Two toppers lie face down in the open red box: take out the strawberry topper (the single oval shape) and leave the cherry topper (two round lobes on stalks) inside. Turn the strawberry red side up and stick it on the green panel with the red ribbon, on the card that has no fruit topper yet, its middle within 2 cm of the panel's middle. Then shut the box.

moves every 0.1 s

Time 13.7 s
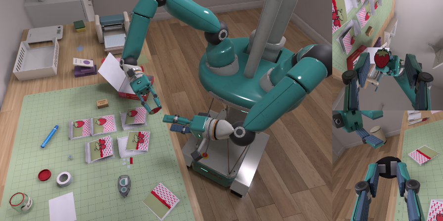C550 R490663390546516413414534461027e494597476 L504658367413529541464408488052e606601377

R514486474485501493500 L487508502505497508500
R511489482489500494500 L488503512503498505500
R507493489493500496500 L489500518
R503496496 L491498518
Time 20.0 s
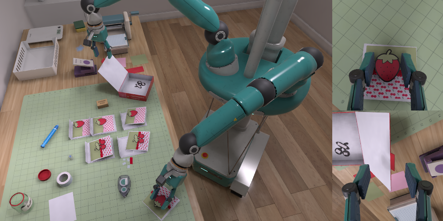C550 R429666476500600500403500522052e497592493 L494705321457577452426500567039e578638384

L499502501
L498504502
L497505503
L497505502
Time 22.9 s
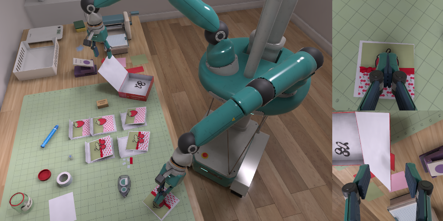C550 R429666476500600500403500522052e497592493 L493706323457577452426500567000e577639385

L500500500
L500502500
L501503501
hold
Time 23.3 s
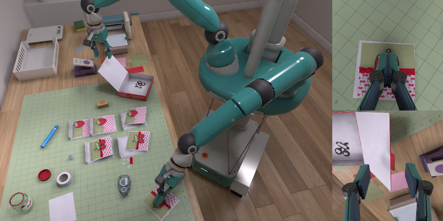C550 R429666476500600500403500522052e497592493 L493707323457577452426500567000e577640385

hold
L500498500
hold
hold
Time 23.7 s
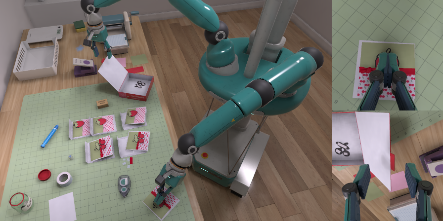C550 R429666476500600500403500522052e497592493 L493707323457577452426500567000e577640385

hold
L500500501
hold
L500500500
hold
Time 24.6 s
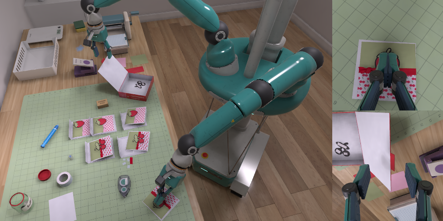C550 R429666476500600500403500522052e497592493 L493709323457577452426500567000e577641385

hold
L500499500
L500500500
hold
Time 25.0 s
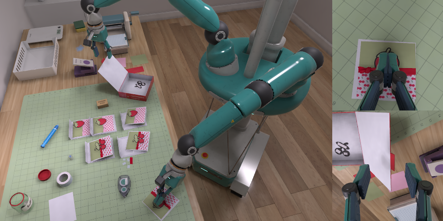C550 R429666476500600500403500522052e497592493 L493709323457577452426500567000e577641385

L500499500
hold
hold
L501499501
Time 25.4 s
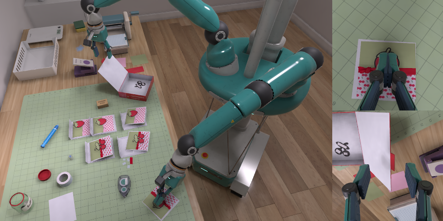C550 R429666476500600500403500522052e497592493 L493709323457577452426500567000e577641385

hold
hold
R502506500 L501493501
R504513500 L501485501
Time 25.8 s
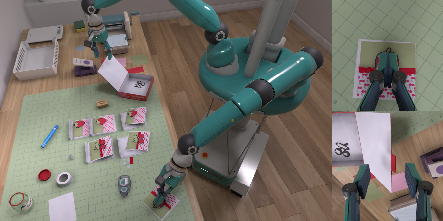C550 R429668476500600500403500522052e497592493 L493707323457577452426500567000e577640385

R505519500 L503474503
R505520500 L508467506500500500540
R505515500 L513461509500500500540
R505507500 L516459512500500500540
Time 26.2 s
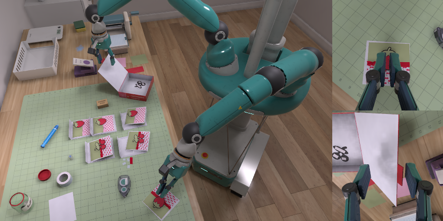C550 R431675476500600500403500522052e496592493 L496696325457577452426500567005e581625384

R508498499 L516458514500500500540
R514490498 L516462513500500500540
R522484496 L512472509500500500540
R529482494 L507483505501500500540
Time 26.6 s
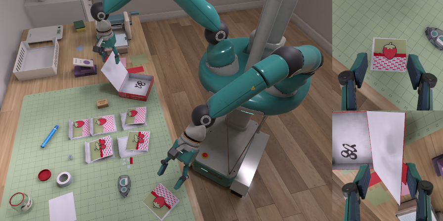C550 R438671474500600500403500522052e501588494 L503680330456576452426500567066e588609386

R533485492 L503492503501500499537
R536491492 L501497501
R536501493500500500500
R535509493500500501500
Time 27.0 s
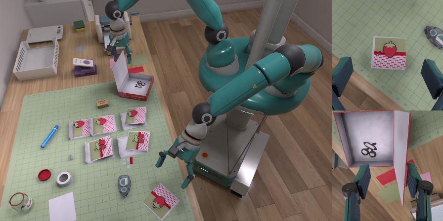C550 R453670471499600500403499522052e511579496 L503679330457577452426500567096e589607387

R534515493501500504500
R532518493502500508500
R530521494503500510500
R528523495503500510500
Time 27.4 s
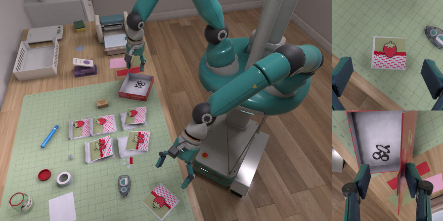C550 R467679467487599504403486522052e519575497 L503679330457577452426500567096e589607387

R523525496502500510500
R519526496501500510500
R516527497501500509500
R512526498501500507500
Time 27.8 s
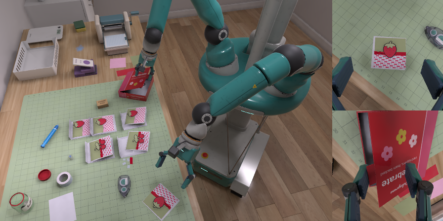C550 R475691466474596506406473521052e517575495 L503679330457577452426500567096e589607387

R508523498501501505500
R505520499
R503516500500500501500
R502513500
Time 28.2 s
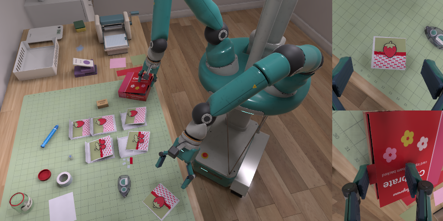C550 R477700465470595507407470521052e511579490 L503679330457577452426500567096e589607387

R502509500
R502506500
R504503500
R506500499
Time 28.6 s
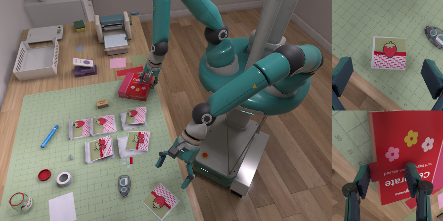C550 R478703465471595507407470521052e508581489 L503679330457577452426500567096e589607387

R508493499
R509485499500500501506
R505474499
R498464501500500500531
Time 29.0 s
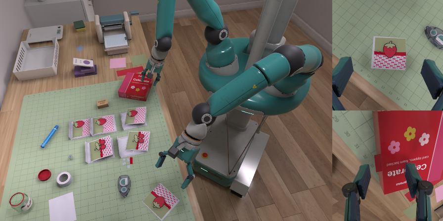C550 R481695464469595507407469521055e513577491 L503679330457577452426500567096e589608387

R491457503
R487455503500500499538
R488461502
R491471502
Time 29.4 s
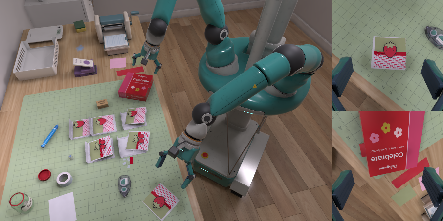C550 R476677465470595507407469521096e526571499 L503679330457577452426500567096e589608387

R495484502
hold
hold
hold
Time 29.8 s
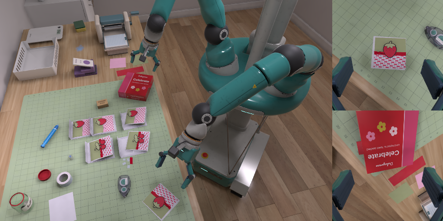C550 R475675466470595507407469521096e528570501 L503679330457577452426500567096e589607387

hold
hold
hold
hold
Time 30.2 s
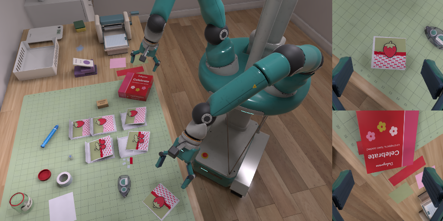C550 R475675466470595507407469521096e528570501 L503679330457577452426500567096e589607387

hold
hold
hold
hold
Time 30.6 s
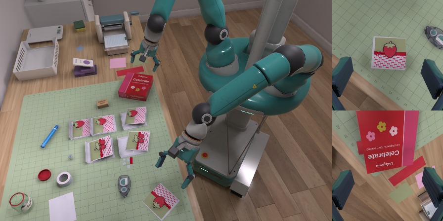C550 R475675466470595507407469521096e528570501 L503679330457577452426500567096e589607387

done
